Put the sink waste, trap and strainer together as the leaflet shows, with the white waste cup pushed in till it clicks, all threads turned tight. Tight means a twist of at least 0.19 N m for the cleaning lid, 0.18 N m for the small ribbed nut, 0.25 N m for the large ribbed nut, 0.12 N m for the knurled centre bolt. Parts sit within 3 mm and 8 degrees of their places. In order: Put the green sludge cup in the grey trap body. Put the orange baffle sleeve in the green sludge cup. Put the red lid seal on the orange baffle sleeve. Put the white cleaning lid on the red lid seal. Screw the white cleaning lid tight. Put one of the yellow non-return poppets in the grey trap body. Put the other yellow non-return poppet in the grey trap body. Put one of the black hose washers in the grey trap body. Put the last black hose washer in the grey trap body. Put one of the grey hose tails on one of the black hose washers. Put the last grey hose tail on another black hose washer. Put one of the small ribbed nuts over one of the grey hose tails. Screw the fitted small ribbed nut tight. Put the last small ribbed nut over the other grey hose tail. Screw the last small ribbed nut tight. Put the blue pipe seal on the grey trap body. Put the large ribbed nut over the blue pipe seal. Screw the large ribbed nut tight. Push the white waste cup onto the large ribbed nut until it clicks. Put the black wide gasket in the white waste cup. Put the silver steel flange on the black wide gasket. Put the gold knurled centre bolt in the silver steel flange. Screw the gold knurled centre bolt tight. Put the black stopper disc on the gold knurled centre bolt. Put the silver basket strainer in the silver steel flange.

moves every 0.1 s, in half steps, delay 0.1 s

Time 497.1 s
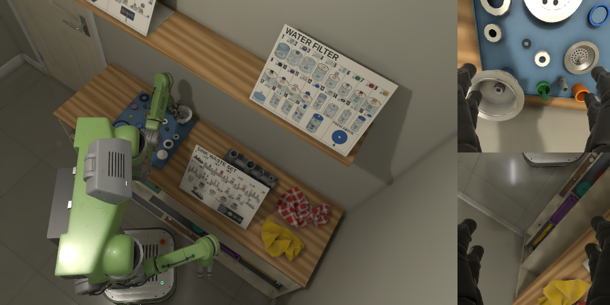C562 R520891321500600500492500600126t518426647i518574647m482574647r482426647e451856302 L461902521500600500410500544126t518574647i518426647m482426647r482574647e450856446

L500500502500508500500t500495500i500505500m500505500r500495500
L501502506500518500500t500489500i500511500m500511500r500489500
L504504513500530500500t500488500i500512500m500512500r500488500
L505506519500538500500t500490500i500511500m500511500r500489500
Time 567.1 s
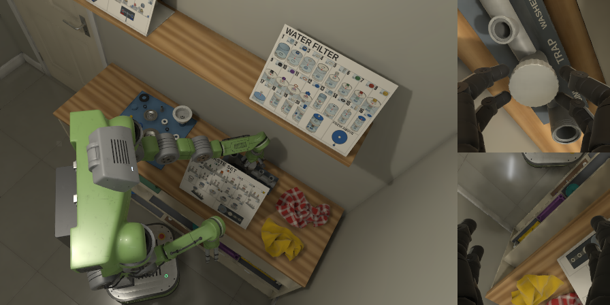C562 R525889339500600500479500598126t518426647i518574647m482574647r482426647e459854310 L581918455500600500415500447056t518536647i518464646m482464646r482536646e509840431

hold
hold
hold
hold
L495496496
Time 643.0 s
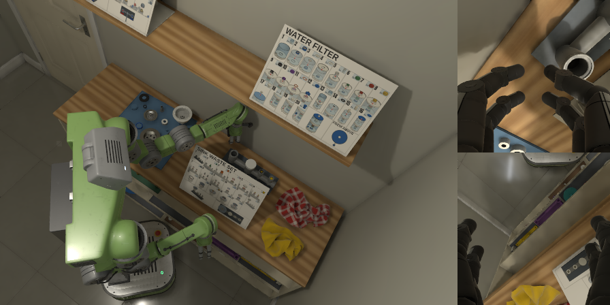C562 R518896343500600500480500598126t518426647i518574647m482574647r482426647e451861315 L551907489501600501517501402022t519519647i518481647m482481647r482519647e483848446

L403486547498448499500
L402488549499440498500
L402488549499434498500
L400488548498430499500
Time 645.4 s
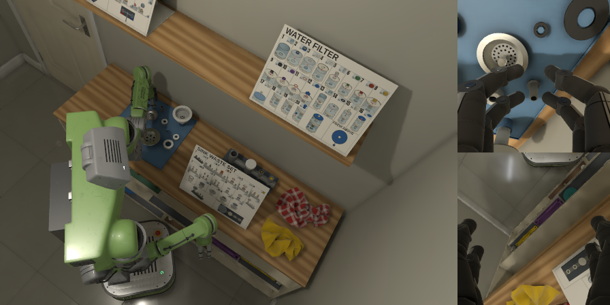C562 R518896343500600500480500598126t518426647i518574647m482574647r482426647e452861315 L436925548513599502498498600022t519519647i518481647m482481647r482519647e429866470

L469526515499468498500
L479516509500478500500
L489506503500488500500
hold
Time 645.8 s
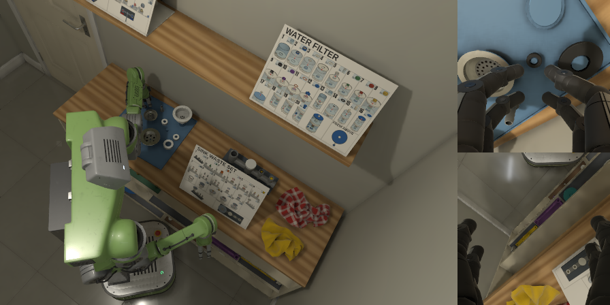C562 R518896343500600500480500598126t518426647i518574647m482574647r482426647e452861315 L430930551514599503476501597022t519519647i518481647m482481647r482519647e427865472

L501498498
hold
hold
L501500496
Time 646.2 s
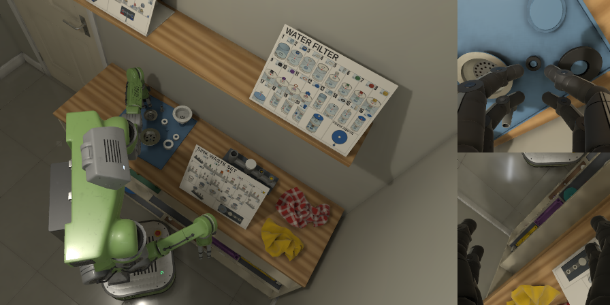C562 R518896343500600500480500598126t518426647i518574647m482574647r482426647e452861315 L430930551514599503475501597022t519519647i518481647m482481647r482519647e427865472

L503506495502500501500
L503512497
L502516499
L502516499
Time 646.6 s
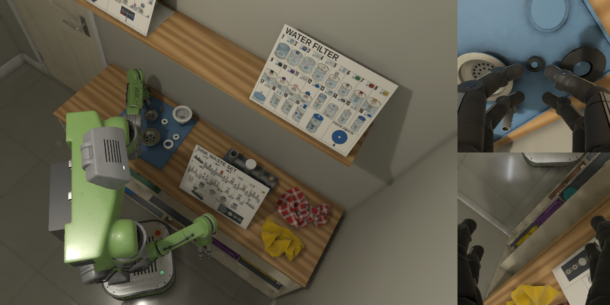C562 R518896343500600500480500598126t518426647i518574647m482574647r482426647e452861315 L430933551514599504475500597022t519519647i518481647m482481647r482519647e427866472

L501512498
L501506498
L499502498
hold
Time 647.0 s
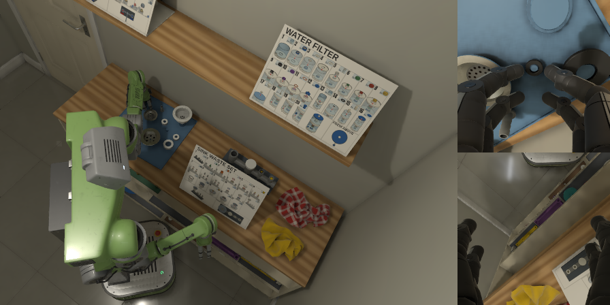C562 R518896343500600500480500598126t518426647i518574647m482574647r482426647e452861315 L431935551514599504475500597022t519519647i518481647m482481647r482519647e427866472

L499498498
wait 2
Lt500494500i500506500m500505500r500495500
hold
Lt500494500m500505500r500495500
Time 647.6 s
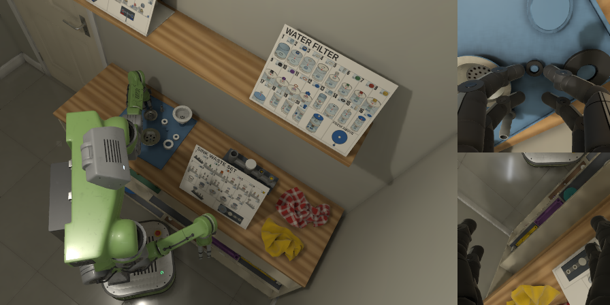C562 R518896343500600500480500598126t518426647i518574647m482574647r482426647e452861315 L430935551514599504475500597015t519515647i518484647m482484647r482516647e427866472

Lt500494500i500506500m500505500r500495500
Lt500499499i500501499m500505500r500495500
Lm500505500r500495500
Li500500499m500505500r500495500
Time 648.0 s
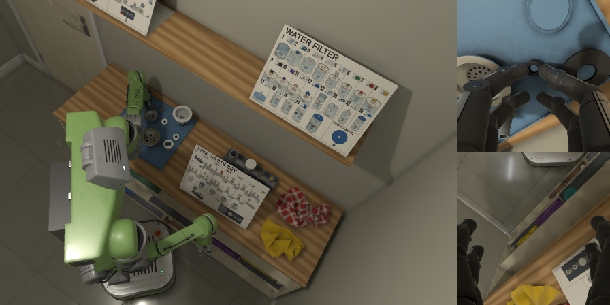C562 R518896343500600500480500598126t518426647i518574647m482574647r482426647e452861315 L430935551514599504475500597011t519513647i518486647m482490647r482510647e427866472

Lm500505500r500495500
Lm500503500r500497500
Lt500496499i500505499m500504498r500496498
Li500505498
Li500506498m500504497r500496497
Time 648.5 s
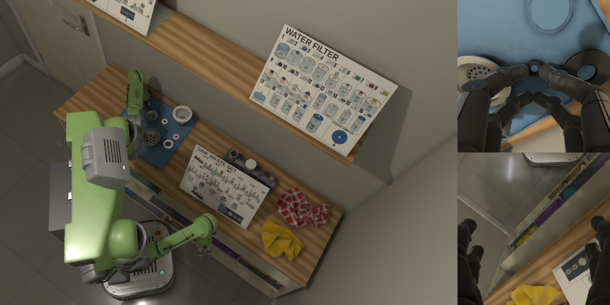C562 R518896343500600500480500598126t518426647i518574647m482574647r482426647e452861315 L430935551514599504475500597009t519512646i518487646m482493647r482507647e427866472

Lm500504498r500496498
hold
hold
hold
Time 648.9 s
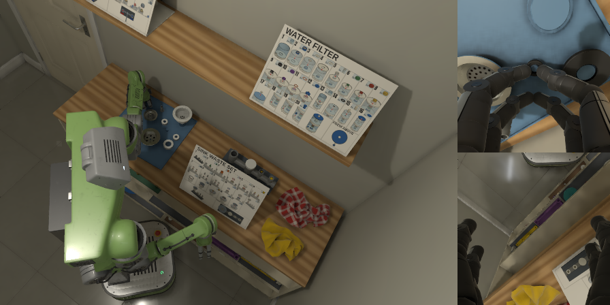C562 R518896343500600500480500598126t518426647i518574647m482574647r482426647e452861315 L430935551514599504475500597006t519510646i518489646m482494646r482506646e427866472

L499492498
L499480498
L502464494
L509452490500504500500
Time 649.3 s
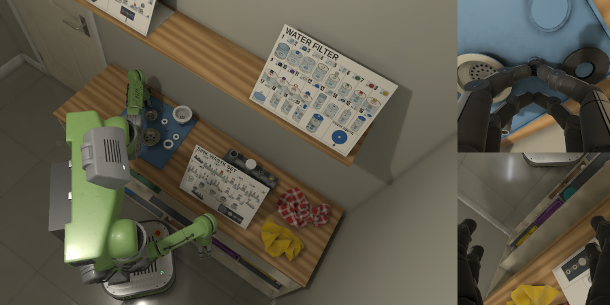C562 R518896343500600500480500598126t518426647i518574647m482574647r482426647e452861315 L430931551514599504475500597006t519511646i518489645m482494646r482506646e428866471

L531446477500508500500t500498499
L550444466499508502500
L568444456499510502500
L575442450501514502500
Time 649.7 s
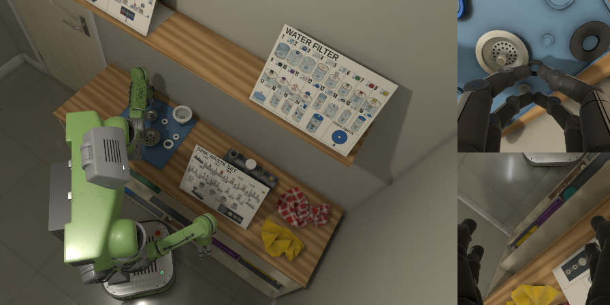C562 R518896343500600500480500598126t518426647i518574647m482574647r482426647e452861315 L438921546513599504480499598006t519511646i518489645m482494646r482506646e430867467

L580442447501516504500
L580442449499516504500
L580446447498516501500
L583452445498516501500
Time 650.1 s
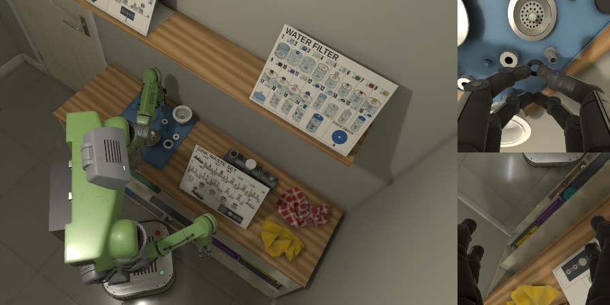C562 R518896343500600500480500598126t518426647i518574647m482574647r482426647e452861315 L457908534511599504492497600006t519511646i518489645m482494646r482506646e439868458

L585462444499516504500
L588470443499516504500
L591476439499518502500
L591480439499516502500
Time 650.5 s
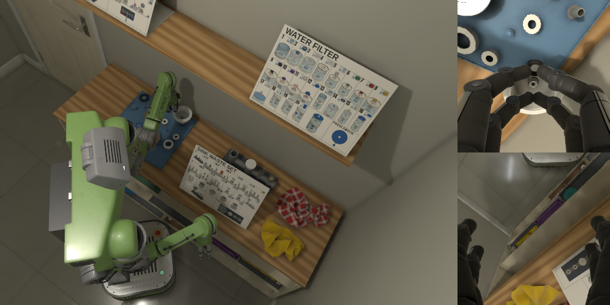C562 R518896343500600500480500598126t518426647i518574647m482574647r482426647e452861315 L476901522509600503504496600006t519511646i518489645m482494646r482506646e446866452

L590484441499516504500
L590486441499516504500
L590488441499516502500
L588488441499516502500
